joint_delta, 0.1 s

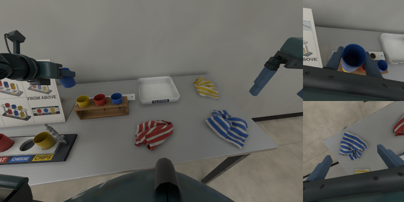R joints -16 129 32 111 -52 86 -144, 376 -300 294, 0 0 -100, 0 100 0, 110. L joints 110 92 -98 128 60 -58 -134, 475 384 252, 81 3 -58, 3 -100 0, 49. Torso joints 395. Base. Head 6 43. Camera 113 8 478, 73 7 -68, 10 -100 0

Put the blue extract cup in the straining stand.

R500498499499498500498500 L500497500501499498503497 B466525561
